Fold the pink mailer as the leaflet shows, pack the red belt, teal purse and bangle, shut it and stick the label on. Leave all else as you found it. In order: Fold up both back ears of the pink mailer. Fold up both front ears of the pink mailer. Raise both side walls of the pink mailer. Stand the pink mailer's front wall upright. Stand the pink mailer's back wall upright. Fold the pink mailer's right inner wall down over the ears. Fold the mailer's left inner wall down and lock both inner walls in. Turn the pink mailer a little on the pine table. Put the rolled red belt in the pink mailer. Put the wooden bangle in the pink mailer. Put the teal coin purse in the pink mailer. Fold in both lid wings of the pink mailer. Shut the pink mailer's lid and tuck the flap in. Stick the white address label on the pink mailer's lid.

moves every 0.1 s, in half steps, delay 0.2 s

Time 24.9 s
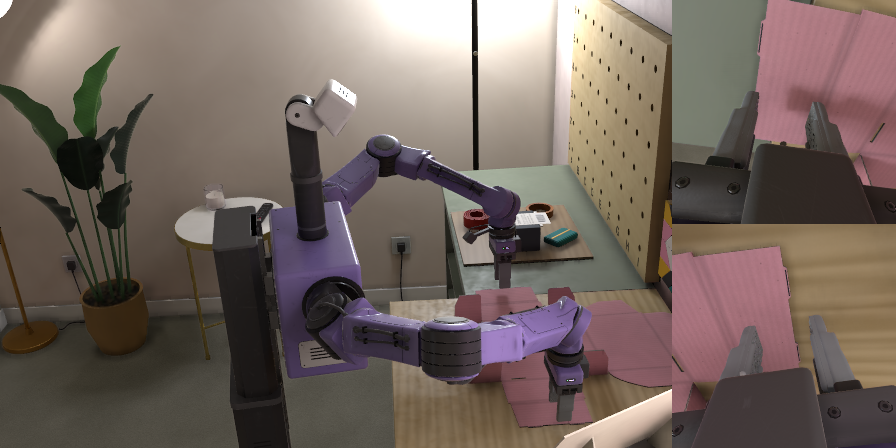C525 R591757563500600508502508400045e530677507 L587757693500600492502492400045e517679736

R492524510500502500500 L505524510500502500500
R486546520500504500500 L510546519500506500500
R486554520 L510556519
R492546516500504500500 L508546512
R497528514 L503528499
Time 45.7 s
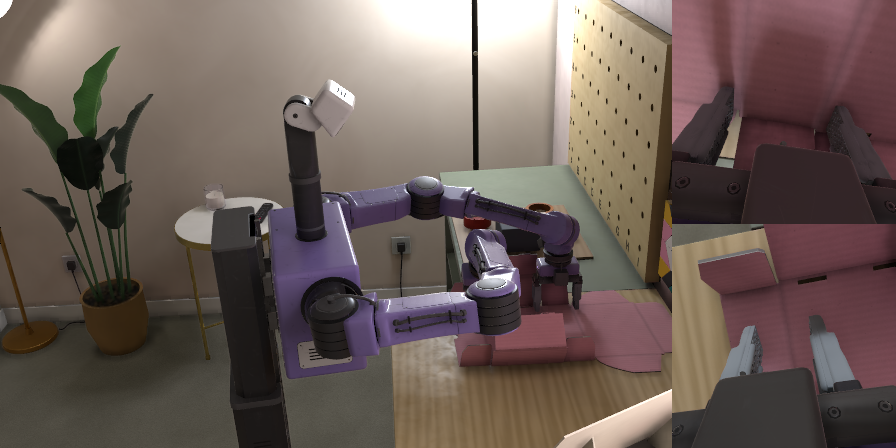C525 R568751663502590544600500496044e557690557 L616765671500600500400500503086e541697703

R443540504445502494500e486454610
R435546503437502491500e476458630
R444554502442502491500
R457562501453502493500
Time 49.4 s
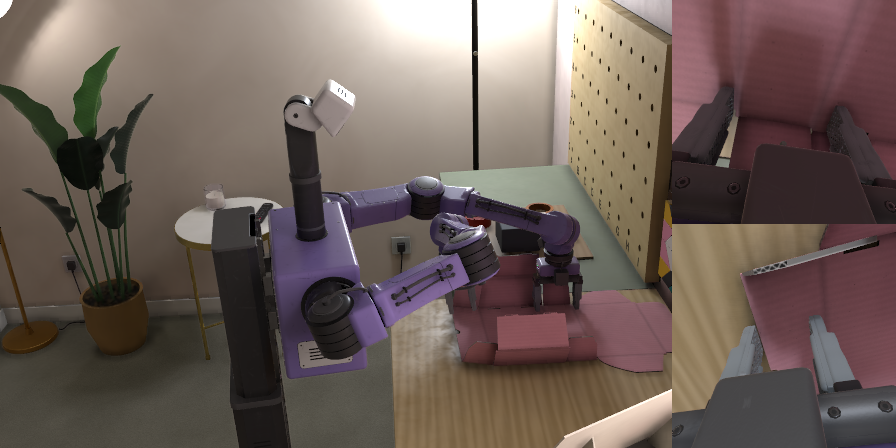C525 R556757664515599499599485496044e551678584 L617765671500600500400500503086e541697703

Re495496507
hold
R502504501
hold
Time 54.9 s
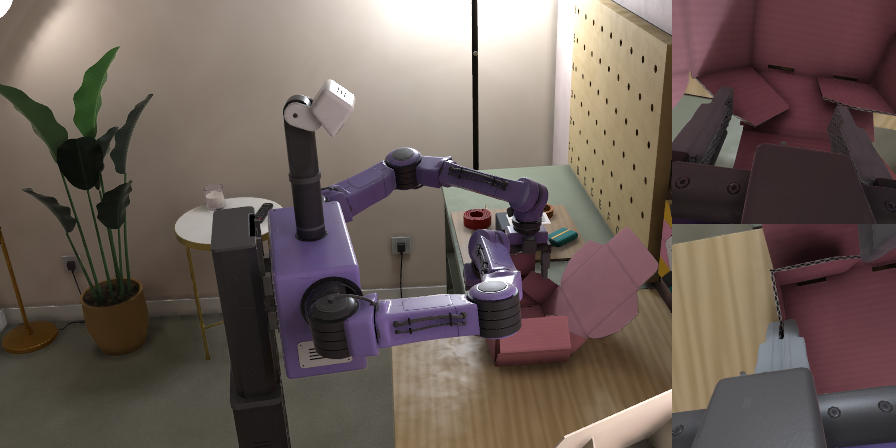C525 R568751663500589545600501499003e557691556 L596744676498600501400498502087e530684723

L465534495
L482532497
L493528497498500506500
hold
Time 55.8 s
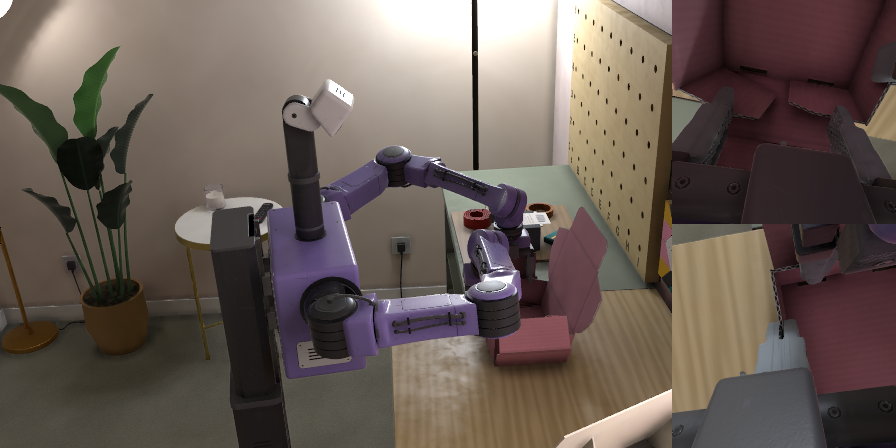C525 R568751663501589545600500498002e557691556 L588746675504600501400504502086e525685730

L484522503
L480520501
L482518502
L485516501
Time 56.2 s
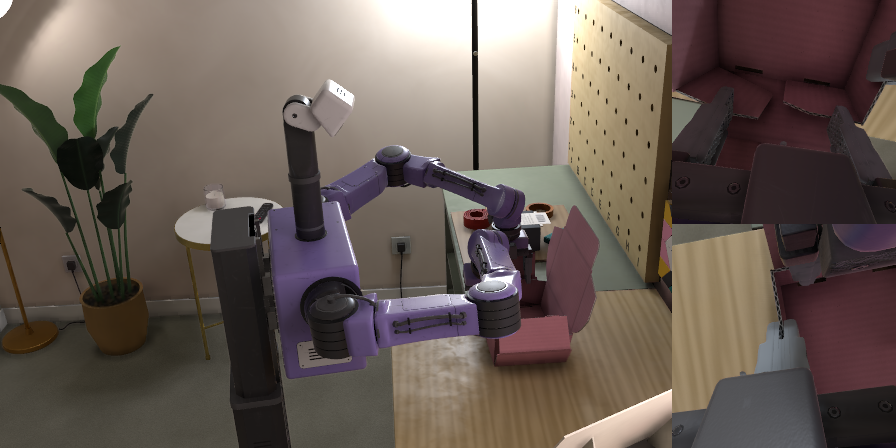C525 R568751663500589545600500498002e557691556 L587747675503600500400503502086e524685731

hold
hold
hold
hold
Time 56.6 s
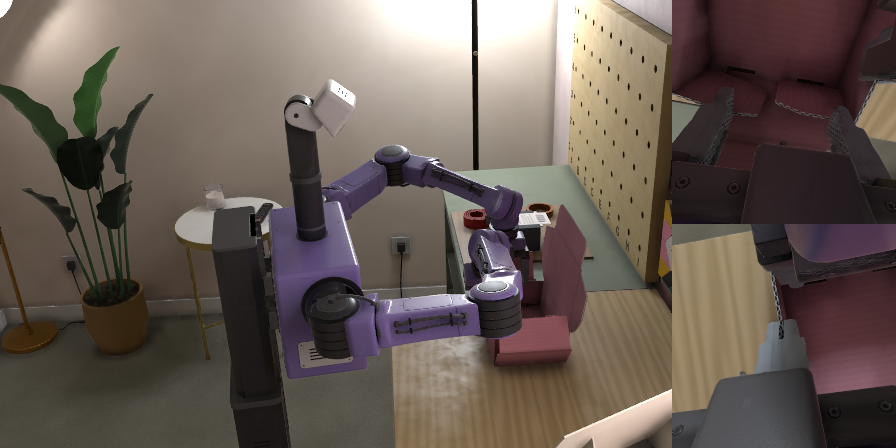C525 R569751663500589545600501499002e557691556 L585748675502600500400502502086e523685732

hold
L496512500500504504500
L494512498500510504500
L495512496501516503500
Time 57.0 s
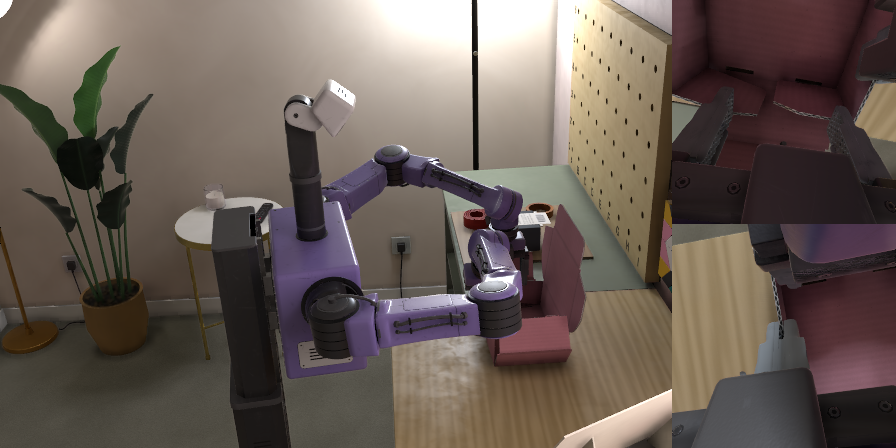C525 R568751663500589545600501499002e557691556 L585748675502600500400502502086e523685732

L496512494499518502500
L496512494499518502500
L498512495499514504500
L497512497500510504500
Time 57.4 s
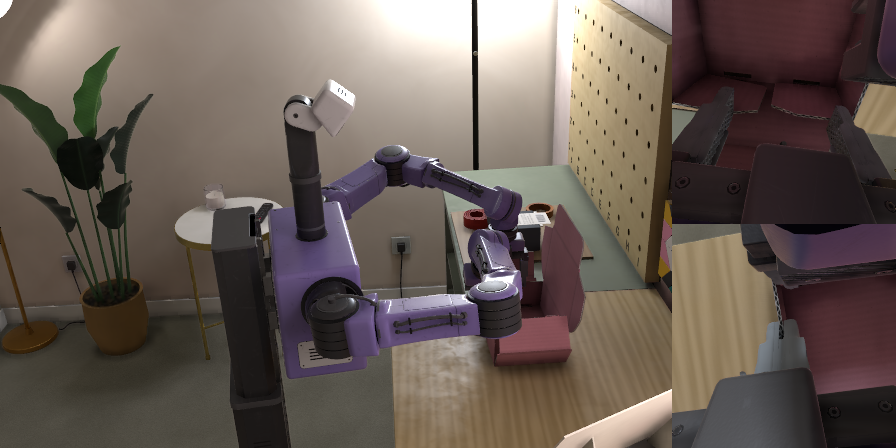C525 R568751663500589545600501499002e557691556 L584748674501600500400501510086e523685732

L498512499
hold
hold
R509510499496502499540 L499512502499500502500
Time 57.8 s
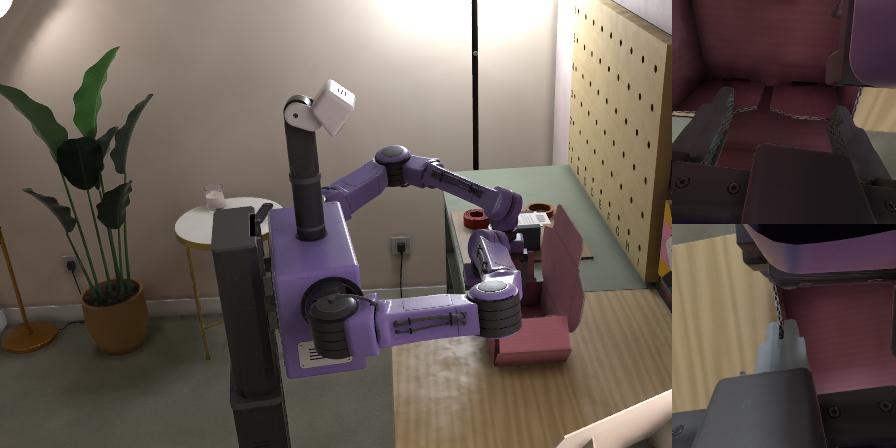C525 R568751663500589545600501499002e557691556 L584748674501600500401501515086e523685731

R509504499496502499540
R509492493498502499540
R504466484500506500523
R510442452502524501500e490458447
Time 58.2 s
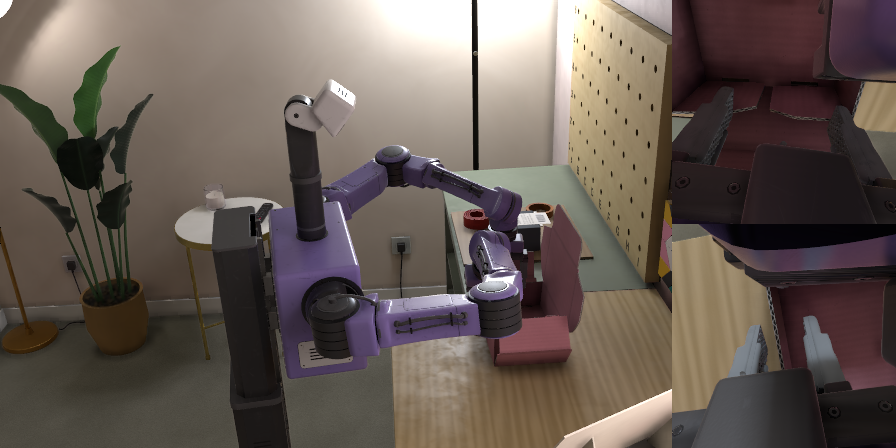C525 R569752663501590544600500498043e557691556 L584748674501600500401501515087e523685732

R522422421504548500500e480438418
R537420392508578501500e468428394
R547426377512602502500e455422387
R555436367514618503500e446422394
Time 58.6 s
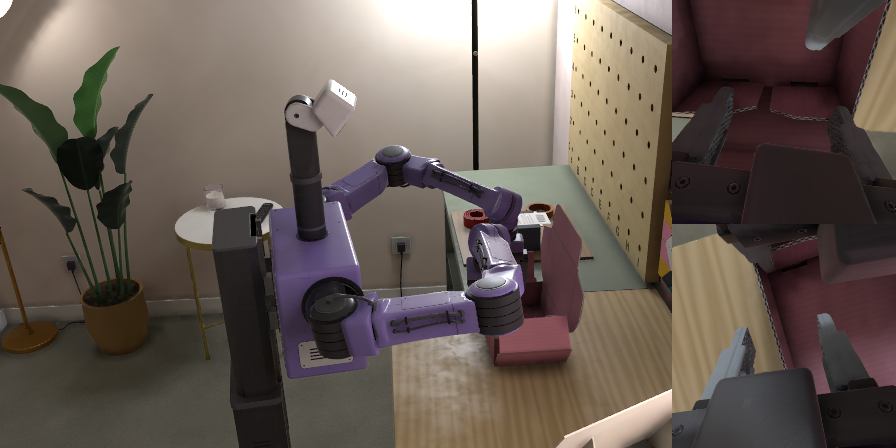C525 R571743655507589545599500483058e556686550 L584748674501600500401501515087e523685732

R556440363516626502500e441426407
R557442361516628502500e439430423
R557444357516628502500e439438434
R557452350518622503500e439454434
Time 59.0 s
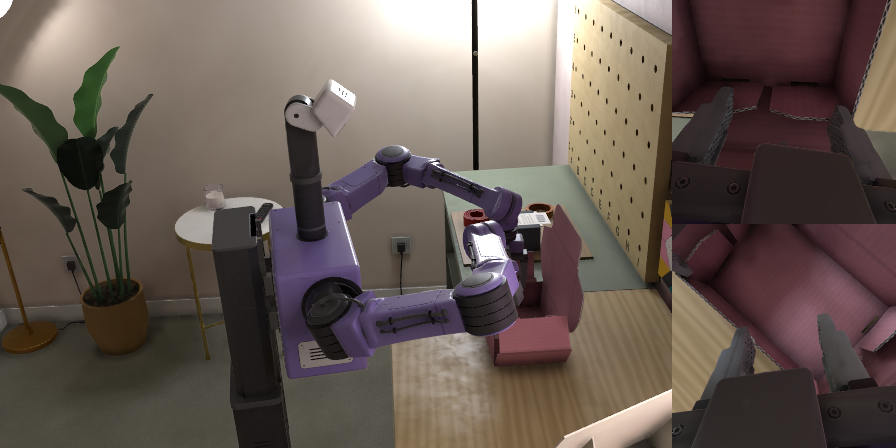C525 R579732635533586539571504430058e549674533 L584748674501600500401501515087e523685732

R555464343522610504500e437478423
R556492342530582505500e429524394
R552526351537552503500e423570377
R547578387542526503500
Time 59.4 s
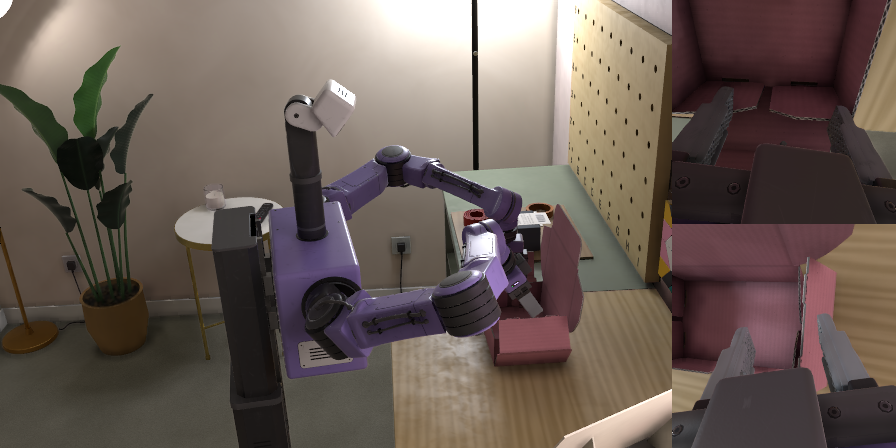C525 R588725611551584521516515402058e539666522 L584748674501600500401501515087e523685732

R536614433542510501500
R525602490536504501500
R515562534528502500500
R507526565522500500500
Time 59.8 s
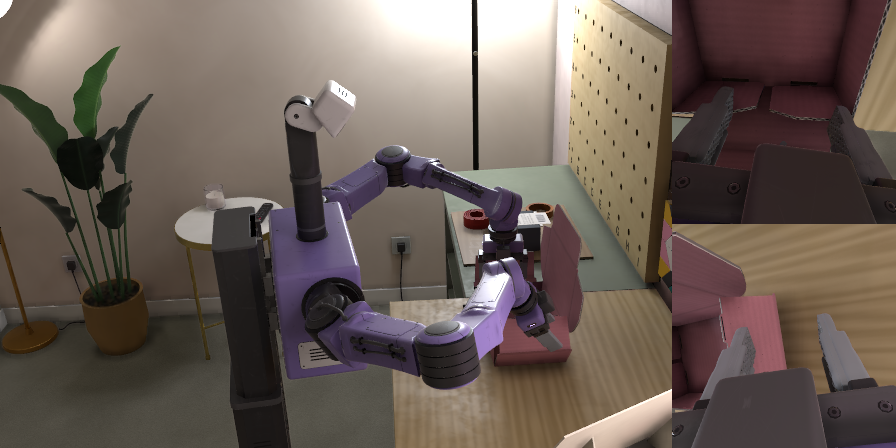C525 R595736595553579531500536407058e529678505 L583748674500600500401500515087e523685732

R504512581520500499500
R503518593520500499500
R504528598515500499500e560512557
R505536589491500501500
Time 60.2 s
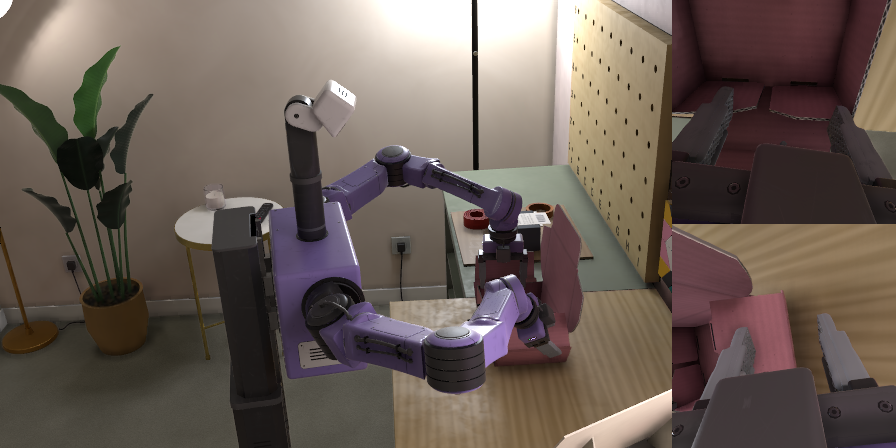C525 R596741604554574540499548412058e532682506 L583748674500600500401500515087e523685732

R504538574461498502500
R504534557429498501500
R504532540412498501500e565432677
R506540519423500501500e548454651
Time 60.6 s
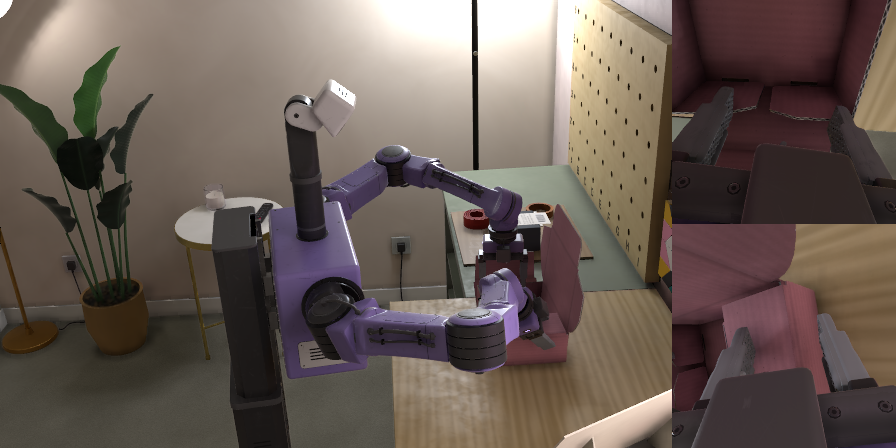C525 R596747617553577535499542409058e542681518 L584748674501600500401500515087e523685732

R505550498442500500500e530484606
R508558479468500501500e517508551
R509560471e511520517
R509546476e506520500
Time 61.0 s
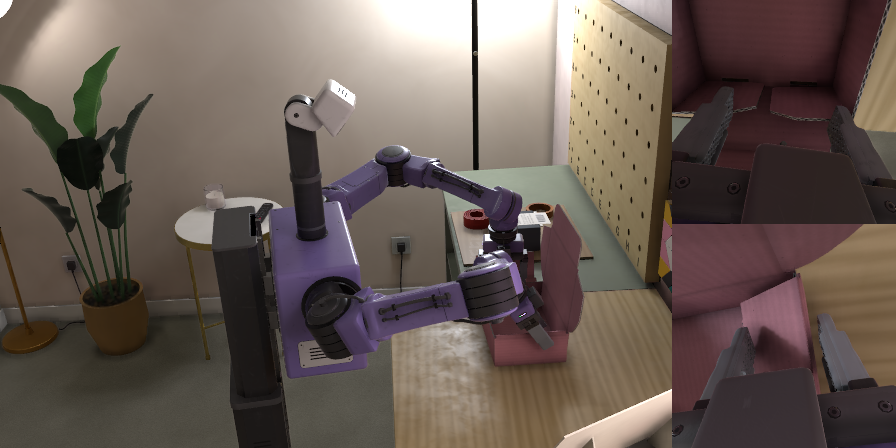C525 R597753620553585503499504400058e551673541 L584748674500600500401500515087e523685731

Re503514497
hold
hold
hold
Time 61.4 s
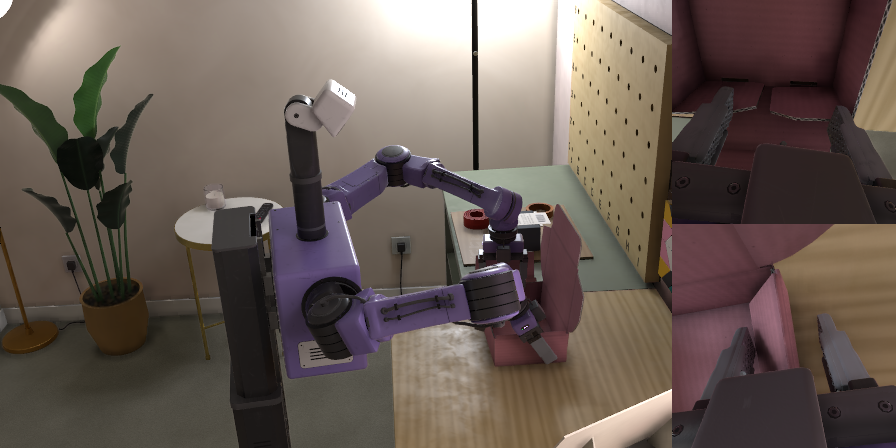C525 R598759616553585500500500400058e552676543 L584748674500600500401500515087e523685731

R503504499498500499460
R503504499498500499460
R503504499498500499460
R503502497500502500474
hold
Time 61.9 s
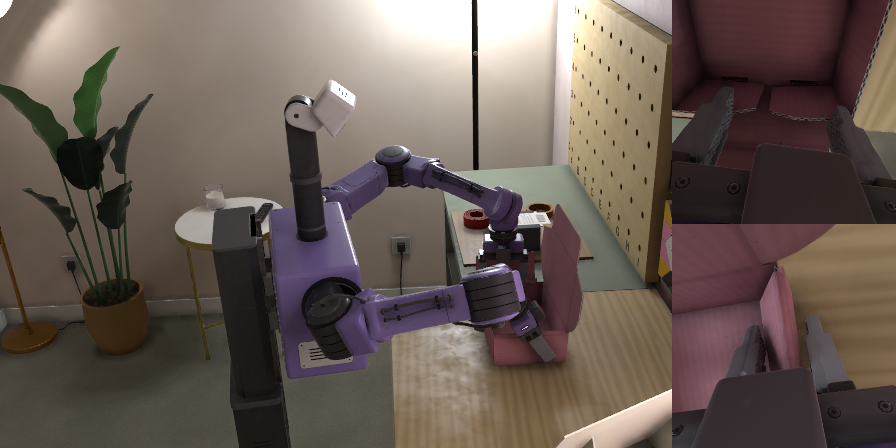C525 R598759617553585500500500400039e552676543 L584748674500600500401500515086e523685731

hold
hold
R500498504
hold
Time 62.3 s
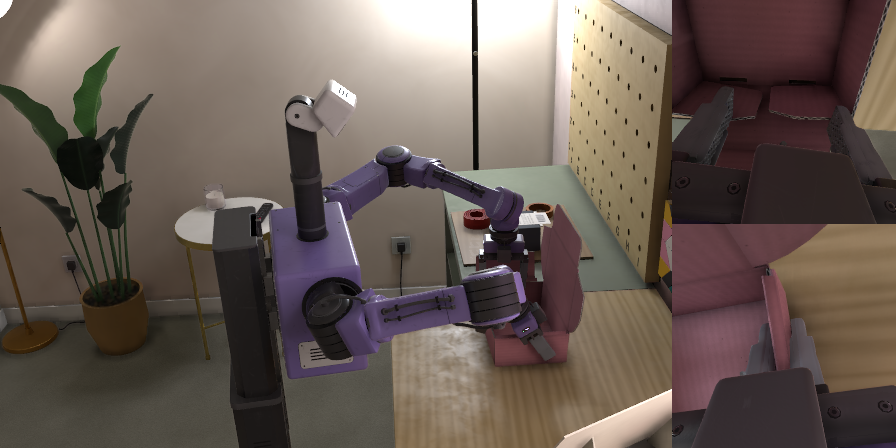C525 R598760616553585500499500400014e552676543 L584748674499600500401499515087e524685731

hold
hold
hold
R498520506500500500508
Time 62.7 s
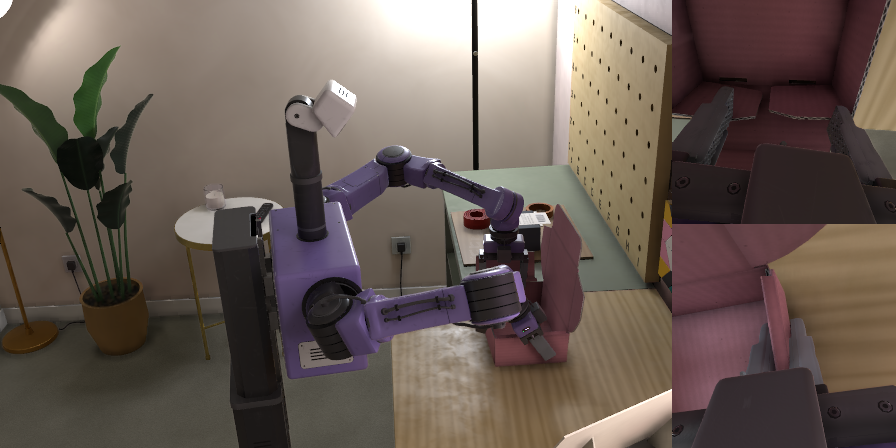C525 R598760615553585499499500400013e552676543 L584748674499600500401499515087e524685731

R498540506
R499552504
R499560504499500502508
R499560504
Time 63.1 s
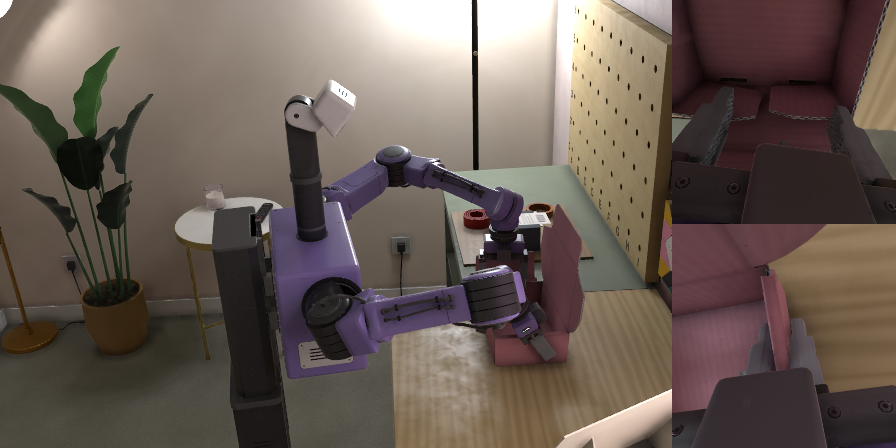C525 R598760616553585500499500400014e552676543 L583748674499600501401499515086e524685731

hold
hold
hold
hold
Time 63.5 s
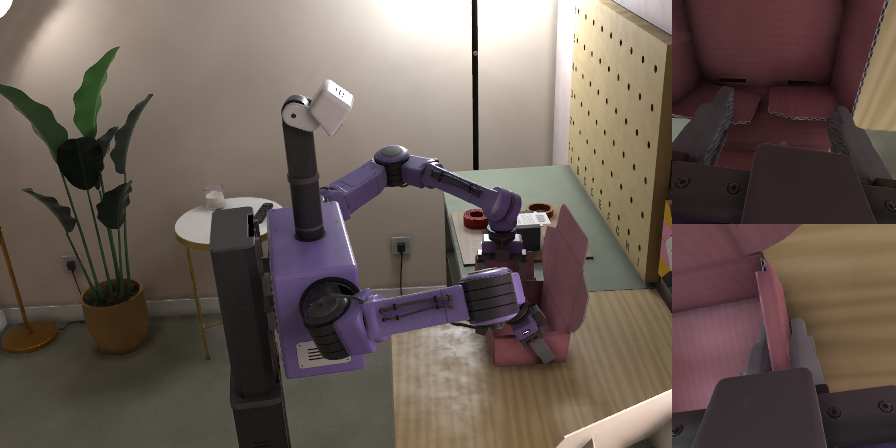C525 R598762616551586500499500400014e553677544 L583748674500600501401500515087e524685731

hold
R503546503498500493510 L508476501498500499472
R505546504498500493504e509526510 L510442502496494499500e490476503
R506544502 L512412507489472494500e477468515
